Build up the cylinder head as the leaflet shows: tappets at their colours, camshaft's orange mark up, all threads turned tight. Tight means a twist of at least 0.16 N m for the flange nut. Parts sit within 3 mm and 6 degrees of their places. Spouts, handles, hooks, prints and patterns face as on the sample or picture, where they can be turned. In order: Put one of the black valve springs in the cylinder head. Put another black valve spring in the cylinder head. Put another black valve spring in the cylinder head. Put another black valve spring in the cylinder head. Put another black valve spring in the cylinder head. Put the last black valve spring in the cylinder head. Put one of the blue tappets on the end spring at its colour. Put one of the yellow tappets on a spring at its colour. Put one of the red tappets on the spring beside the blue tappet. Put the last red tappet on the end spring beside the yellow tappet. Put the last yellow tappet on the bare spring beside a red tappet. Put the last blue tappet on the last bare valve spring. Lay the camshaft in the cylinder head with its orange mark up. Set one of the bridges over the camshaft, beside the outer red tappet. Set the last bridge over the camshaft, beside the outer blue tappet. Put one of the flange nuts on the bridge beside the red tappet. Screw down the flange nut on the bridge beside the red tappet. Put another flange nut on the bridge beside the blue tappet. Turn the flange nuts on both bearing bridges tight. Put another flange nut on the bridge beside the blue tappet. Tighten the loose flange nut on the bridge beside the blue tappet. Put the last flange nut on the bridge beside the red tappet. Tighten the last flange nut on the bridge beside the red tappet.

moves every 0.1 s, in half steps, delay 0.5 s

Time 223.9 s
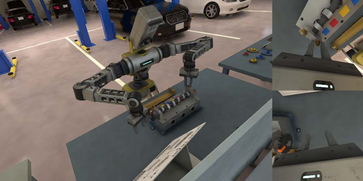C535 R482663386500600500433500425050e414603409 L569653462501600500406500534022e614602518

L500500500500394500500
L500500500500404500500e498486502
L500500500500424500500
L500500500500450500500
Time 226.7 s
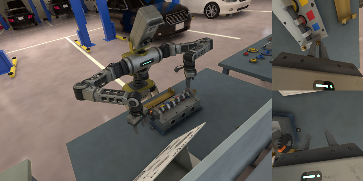C535 R482663386500600500433500425050e414603409 L569653462500600500530500595012e615606517

L500500500502604500500
L500500500502596498500
L500500500500576498500e500498500
L500500500500552500500
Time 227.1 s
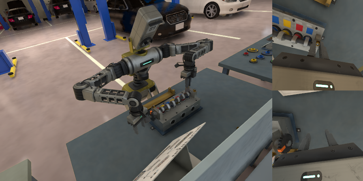C535 R482663386500600500433500425050e414603409 L569653462500600500589500546012e615607517

L500500500500524500500
hold
hold
L500500500500478500510
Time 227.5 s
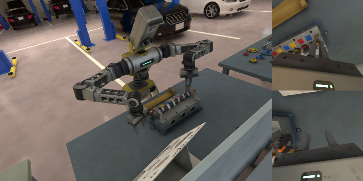C535 R482663386500600500433500425050e414603409 L569653462500600500598500479012e615608517

L500500500500452500500
L500500500500424500500
L500500500500404500500
L500500500500396500500e500490502
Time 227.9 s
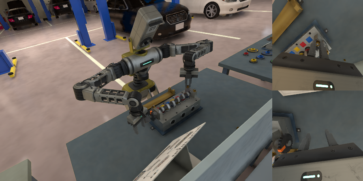C535 R482663386500600500433500425050e414603410 L569653462500600500595500468012e615608517

L500500500500394500500
L500500500500392500500
L500500500498392500500
L500500500498394500500e500490504
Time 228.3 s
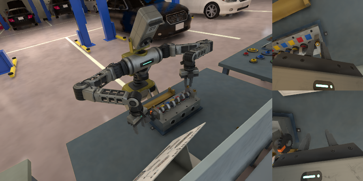C535 R482663386500600500433500425050e414603410 L569653462501600500598499520022e615608517

L500500500500394500500
L500500500500392500500
L500500500498392500500
L500500500498392500500e498488502
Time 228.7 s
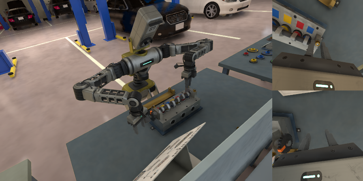C535 R482663386500600500433500425050e414603410 L569654462501600500553499585022e615606517

L500500500500394500500
L500500500500394500500
L500500500498392500500
L500500500498392500500
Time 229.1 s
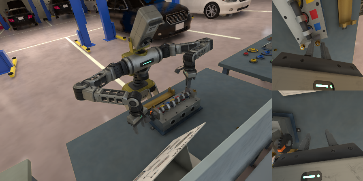C535 R482663386500600500433500425050e414603409 L569654462501600500476500597022e615605517

L500500500500394500500e498488500
L500500500500394500500
L500500500500392500500
L500500500500392500500
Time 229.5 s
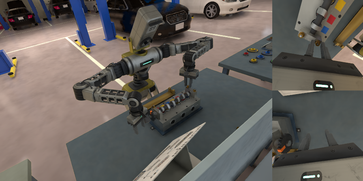C535 R482663386500600500433500425050e414603409 L569654462501600500413501550022e614603518

L500500500498392500500e498486504
L500500500498394500500
L500500500500394500500
L500500500500392500500
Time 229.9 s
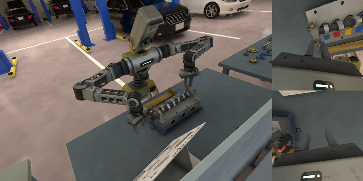C535 R482663386500600500433500425050e414603409 L569654462501600500404501472022e614601518

L500500500500396500500
L500500500500416500500
L500500500500438500500
L500500500500466500500
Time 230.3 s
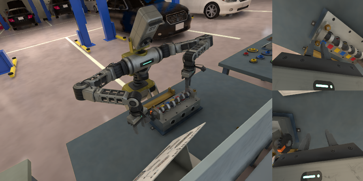C535 R482663386500600500433500425050e414603409 L569654462500600500453500412022e614599518

L500500500500494500478
L500500500500522500500e498494500
L500500500500546500500
L500500500500574500500
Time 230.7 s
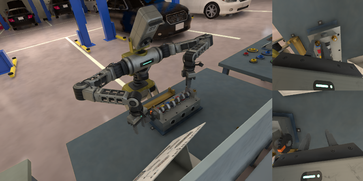C535 R482663386500600500433500425050e414603409 L569654462501600500515500401022e614598518

L500500500500596500500
L500500500500606500500
L500500500500608500500
L500500500502608500500e500504496
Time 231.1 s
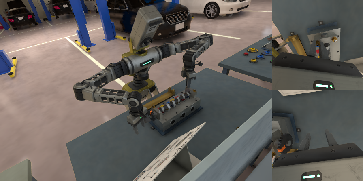C535 R482663386500600500433500425050e414603409 L569654462501600500503500400012e614598518

L500500500502606500500
L500500500500606500500
L500500500500608500500
L500500500500608500500e498504496
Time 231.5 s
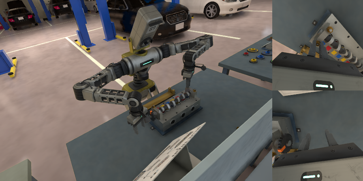C535 R482663386500600500433500425050e414603410 L569654462501600500433500426012e614601518

L500500500500608500500
L500500500502606500500
L500500500502606500500
L500500500500608500500
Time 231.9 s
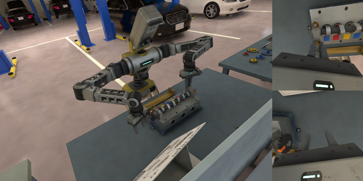C535 R482663386500600500433500425050e414603409 L569654462500600500400500497012e614602518

L500500500500608500500e500502500
L500500500502606500500
L500500500502606498500
L500500500500608500500
